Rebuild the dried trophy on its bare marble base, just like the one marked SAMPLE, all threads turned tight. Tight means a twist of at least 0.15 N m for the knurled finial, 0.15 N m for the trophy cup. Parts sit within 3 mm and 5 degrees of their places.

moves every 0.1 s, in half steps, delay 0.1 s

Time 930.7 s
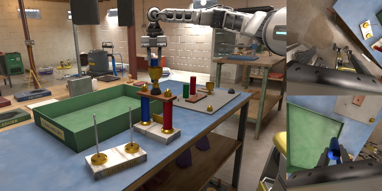C518 R506541491500600500598500480033e577492489 L485501311500600500520500598110e529472260

R452456411
R459456408
R463456406
R468460402
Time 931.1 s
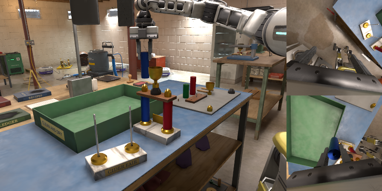C518 R494530468500600500598500480033e563484482 L485500311500600500520500598110e529472260

R472468400e454468461
R474476397
R476482394
R479492393
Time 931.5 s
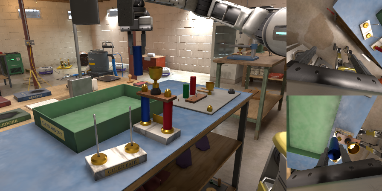C518 R488523446500600500598500480033e552478472 L485500311500600500520500598110e529472260

R484502392
R487510392
R490518391e459490447
R493522393
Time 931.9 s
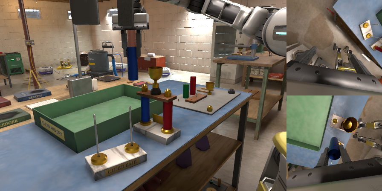C518 R484524422500600500598500480033e542476461 L485500311500600500520500598110e529472260

R494522396
R494524413
R495530441
R497526469
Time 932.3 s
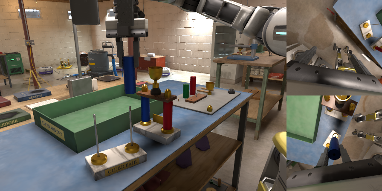C518 R483530401500600500598500480033e535477450 L485501311500600500520500598110e529472260

R500512490
hold
hold
R500516500
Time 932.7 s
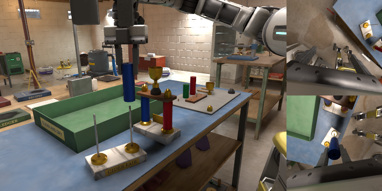C518 R483532399500600500598500480033e534478450 L485500311500600500520500598110e529472260

R500530500
R499530502
R499520502
R500510500
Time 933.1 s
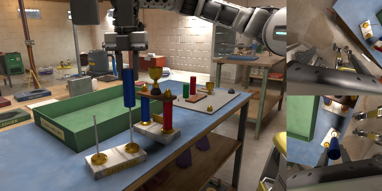C518 R483537399500600500598500480033e533480450 L485501311500600500520500598110e529472260

hold
hold
R500524500
R500548500
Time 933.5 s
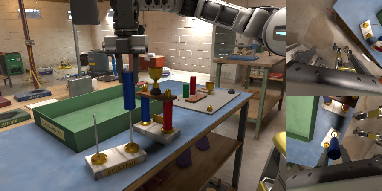C518 R483538399500600500598500480033e533480450 L485501311500600500520500598110e529472260

R500566500
R500572500e492528502
R500576500e491528499
R500576500
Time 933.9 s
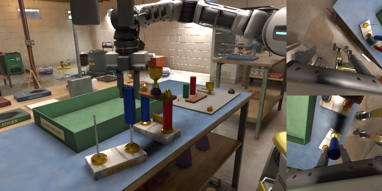C518 R483554399500600500598500480033e531488451 L485501311500600500520500598110e529472260

R500570500
R500558500
R500542500
R500526500
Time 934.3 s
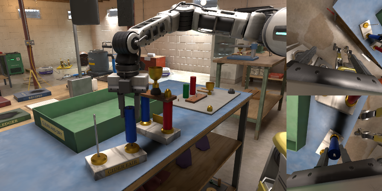C518 R483567399500600500598500480033e530493451 L485500311500600500520500598110e529472260

R500512500
hold
R500502500
hold
R500502500500500500513
hold
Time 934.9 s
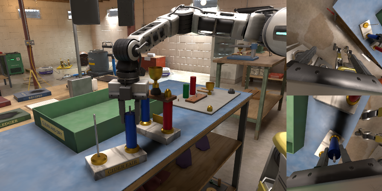C518 R483570399500600500598500480033e529495450 L485500311500600500520500598110e529472260

hold
hold
hold
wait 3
R500470500
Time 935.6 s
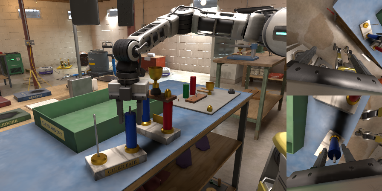C518 R483571399500600500598500480046e529495450 L485501311500600500520500598110e529472260

R500436500
R502408501
R501392506
R505388521
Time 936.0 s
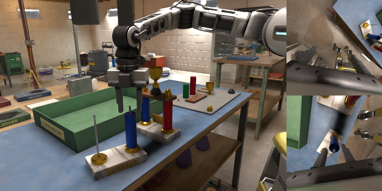C518 R483558399500600500598500480046e531489451 L485500311500600500520500598110e529472260

R514396539e533448525
R525414563
R528430583
R533448596
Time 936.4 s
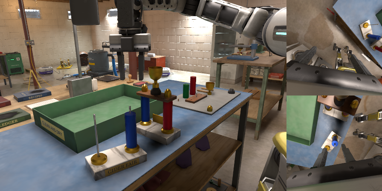C518 R486536407500600500598500480046e538479457 L485501311500600500520500598110e529472260

R537460601
R538470604
R539480605e568502557
R543490607
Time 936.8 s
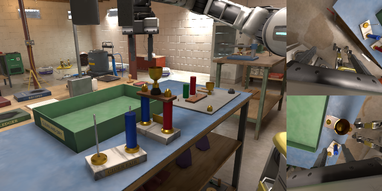C518 R494526429500600500598500480046e552478472 L485500311500600500520500598110e529472260

R544498608
R546508607
R545514604
R546522602
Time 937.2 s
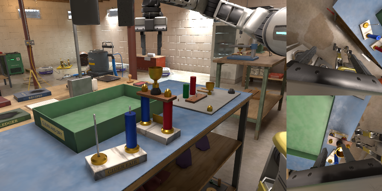C518 R505526456500600499598500480046e572484486 L485501311500600500520500598110e529472260

R546528602
R547534601
R548536599
R550536597
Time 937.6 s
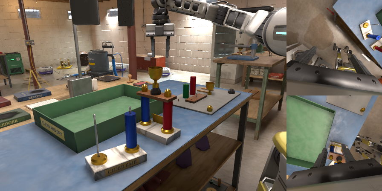C518 R515532478500600499598500480046e586493491 L485501311500600500520500598110e529472260

R552536597
R553536595
R556534595501500498508
R557534593
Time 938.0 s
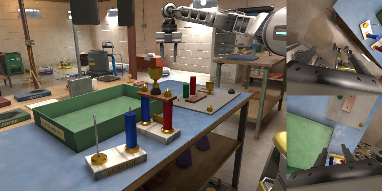C518 R525539497500600500598500480046e596499493 L485500311500600500520500598110e529472260

R559536591
R561536591
R564534590
R565534589
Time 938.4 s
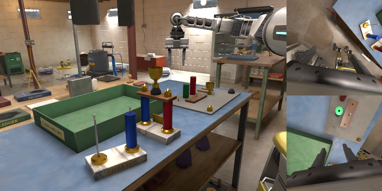C518 R540548520501600499598499480054e606505492 L485500311500600500520500598110e529472260

R566536587
R566536587
R566534587
R566534587
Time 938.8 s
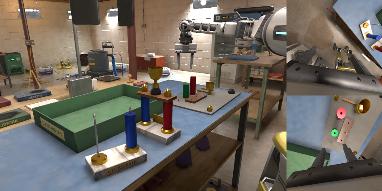C518 R555556540500600499598500480054e608506492 L485500311500600500520500598110e529472260

R563536582
R546538561
R527534538
R511520520
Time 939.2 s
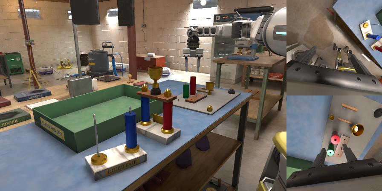C518 R567563554501600499598499480054e604505493 L485500311500600500520500598110e529472260

hold
hold
R498500499
R500504500
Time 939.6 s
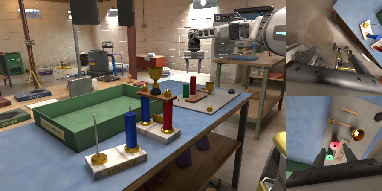C518 R568566556501600500598499480054e601505493 L485500311500600500520500598110e529472260

R501520498
R501536498501500503500
R501546498
R501548498500500500500
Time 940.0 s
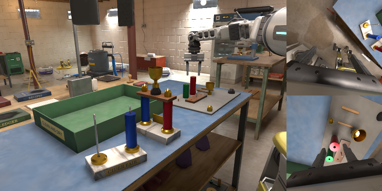C518 R568570556500600500598500480054e602506493 L485501311500600500520500598110e529471260

R500538500
R500526500
R500512500
hold
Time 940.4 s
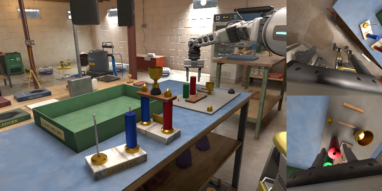C518 R568578556500600500598500480054e600507493 L485501311500600500520500598110e529471260

R500500500
hold
R500500500500500500460
R500500500500500500460
R500500500500500500460
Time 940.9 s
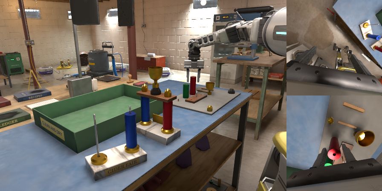C518 R568579556500600500598500480035e599508493 L485500311500600500520500598110e529471260

R500500500500500500490
R500496500500500500490
R500470500500500500490
R497438498
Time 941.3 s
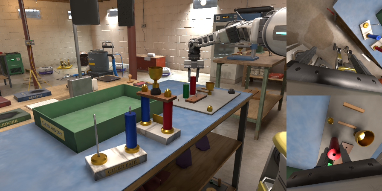C518 R568578556500600500598500480033e600508493 L485501311500600500520500598110e529471260

R486412488
R473402476
R452414460
R434432445
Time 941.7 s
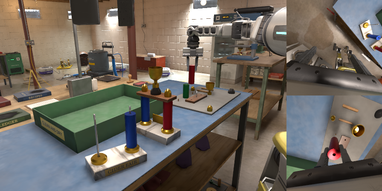C518 R562557551499600501598501480033e605505492 L485500311500600500520500598110e529471260

R422450434
R415464429
R413470428
R413472425
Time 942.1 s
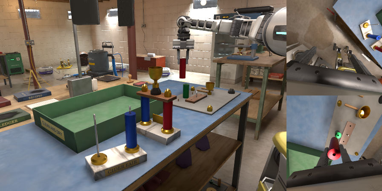C518 R547548538500600501598500480033e603504493 L485500311500600500520500598110e529471260

R414472424
R416470425e455478498
R420470423
R422468419
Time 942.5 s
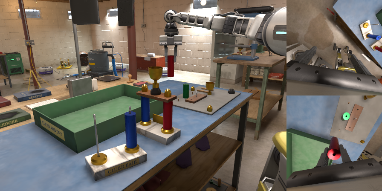C518 R528542521500600501598500480033e594501493 L485500311500600500520500598110e529471260

R426470417
R427470416
R430470411
R434470409e444474483
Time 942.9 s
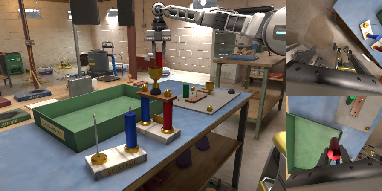C518 R510534500500600501598500480033e579495490 L485501311500600500520500598110e529471260

R440470408e446470480
R441468406
R443470403
R446472402
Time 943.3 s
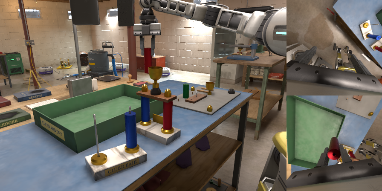C518 R497528479500600501598500480033e566489485 L485500311500600500520500598110e529471260

R447476400
R448480399
R449484397
R452488397
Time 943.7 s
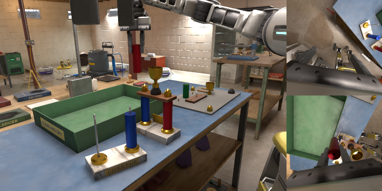C518 R485523457500600501598500480033e552485476 L485500311500600500520500598110e529471260

R454494393e442482443
R456498392e444484437
R458502391e446490434
R460508392e448496430
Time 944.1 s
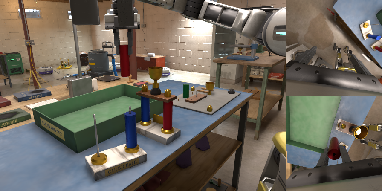C518 R477522436500600501598500480033e543483466 L485501311500600500520500598110e529472260

R463512392
R466516391
R464516390
R463516392
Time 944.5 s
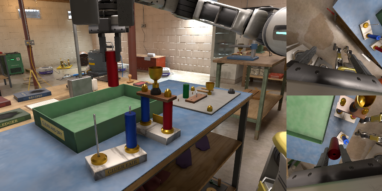C518 R469525412500600500598500480033e532483449 L485500311500600500520500598110e529471260

R464516393
R467516397
R476522423
R485528451
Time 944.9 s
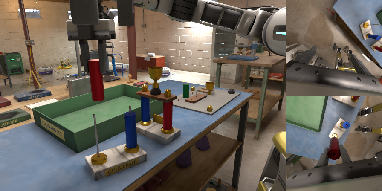C518 R461529388500600500598500480033e524485425 L485501311500600500520500598110e529471260

R492518480
R496506495
hold
hold
R500514500
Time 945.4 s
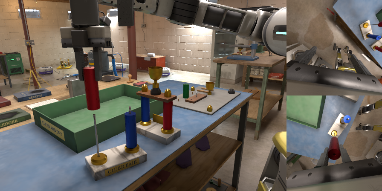C518 R460532384500600500598500480033e523488417 L485500311500600500520500598110e529471260

R497528501498500499500
R497530501
R500522500
hold
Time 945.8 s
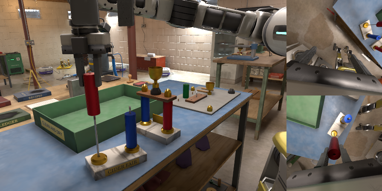C518 R459537384500600500598500480033e523491418 L485501311500600500520500598110e529471260

hold
R500500500
hold
R501504498
R501524498
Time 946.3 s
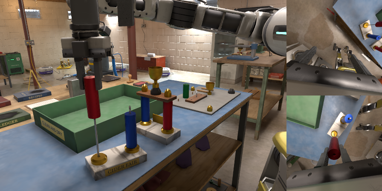C518 R459538384500600500598500480033e523491418 L485501311500600500520500598110e529471260

R500546500
R500564500
R500572500
R500576500
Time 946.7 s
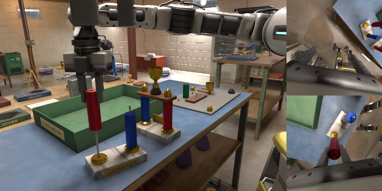C518 R459550384500600500598500480033e522495420 L485501311500600500520500598110e529471260

R500576500
R501570498
R501560498
R500542500
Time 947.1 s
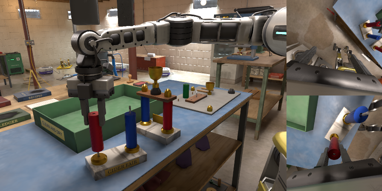C518 R459567384500600500598500480033e521505421 L485500311500600500520500598110e529471260

R500526500
R500512500
hold
hold
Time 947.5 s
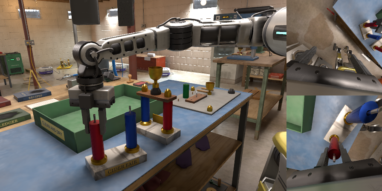C518 R459570384500600500598500480033e521507421 L485500311500600500520500598110e529471260

R501502498500500500513
hold
hold
hold
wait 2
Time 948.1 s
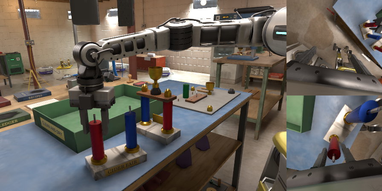C518 R460571384500600500598500480046e521507421 L485501311500600500520500598110e529471260

R499470502
R501438506
R509420523500502500500
R518416544500504500500
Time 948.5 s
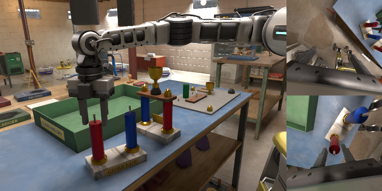C518 R460560386500600500598500479046e522501424 L485501311500600500520500598110e529471260

R527426570500506500500
R535440587501506498500
R538448597499508497500e534460592
R539448595498508499500e541466589
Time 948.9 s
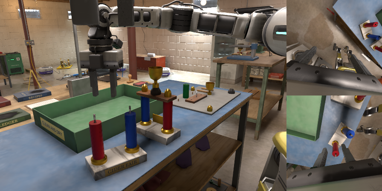C518 R467545404500600500597500474046e527492444 L485501311500600500520500598110e529472260

R539448595500508500500e544472581
R537448594501508498500
R536450595501508498500
R538454597501508498500
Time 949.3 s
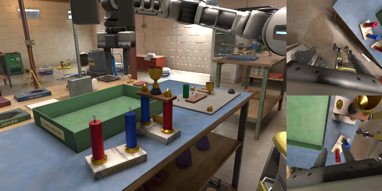C518 R474535422500600500595500469046e535487457 L485500311500600500520500598110e529471260

R542460597500508500500
R547464598500510500500
R548474599501510498500
R550484600501508498500
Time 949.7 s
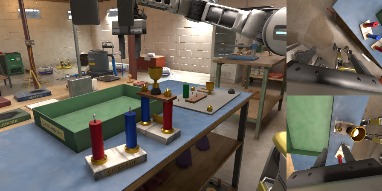C518 R485526447500600500592500462046e551485474 L485500311500600500520500598110e529471260

R553496600500508500500
R556504599500510500500e569510545
R560514597501510498500
R562522594501510498500
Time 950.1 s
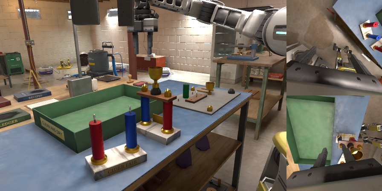C518 R498526469500600500590500455046e566488485 L485500311500600500520500598110e529471260

R561530591500510500500
R562534589500508500500
R566534587501508498500
R570534582501510498500
